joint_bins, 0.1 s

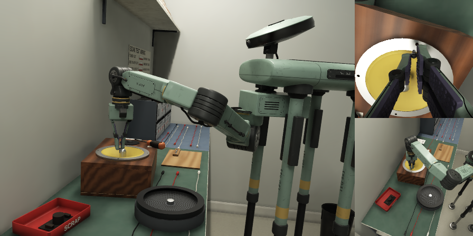R joints -57 111 77 100 66 99 -147, 697 25 187, -1 0 -100, 99 17 -1, 7. Torso joints 612. Base. Camera 618 1108 462, -11 -98 -15, -99 10 7

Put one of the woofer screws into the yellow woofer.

128 128 128 128 128 128 128 12 128 128 128 128
